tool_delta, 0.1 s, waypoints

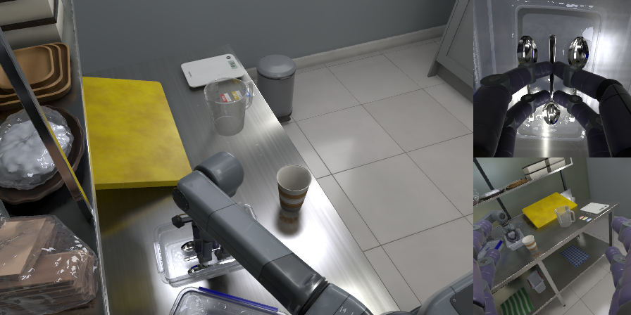R 692 458 813, -97 15 17, 21 29 93, 151, tips 22 -87 176, 22 87 176, -22 87 176, -22 -87 176. L -96 843 495, -16 98 -6, -32 0 95, 0, tips 22 8 175, 22 -8 175, -22 -10 176, -22 10 176. Camera 874, -2 72 69, 100 3 0

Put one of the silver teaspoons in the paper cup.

R500500499 L503500482500500500501t500498499i500503499m500504498r500496498
